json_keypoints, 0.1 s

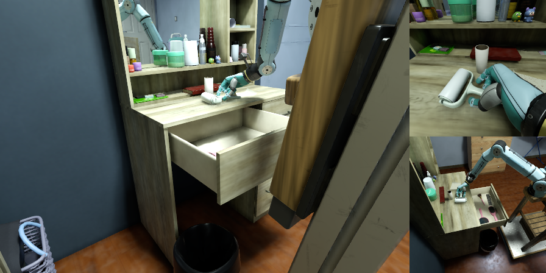R 861 -316 775, 20 60 -77, 98 -19 11, 26, tips 15 19 124, 15 75 125, 6 44 75, -10 40 66, -22 39 59. Camera 49 384 1002, 75 -55 -37, -60 -80 -4
{"arm": {"points": [836.5, -387.6, 867.5, 838.5, -311.2, 772.2, 883.1, -319.9, 777.1], "thumb": [15.2, 18.5, 124.0], "index": [15.3, 74.8, 125.0], "middle": [6.3, 43.6, 74.6], "ring": [-10.0, 40.0, 65.7], "little": [-21.7, 38.9, 59.3]}}

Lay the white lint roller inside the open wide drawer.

{"arm": {"points": [836.9, -387.4, 860.9, 839.0, -311.0, 765.6, 883.6, -319.7, 770.6], "thumb": [15.2, 18.2, 124.3], "index": [15.2, 74.1, 125.1], "middle": [7.0, 43.7, 74.2], "ring": [-10.0, 40.1, 65.6], "little": [-21.1, 38.3, 59.6]}}
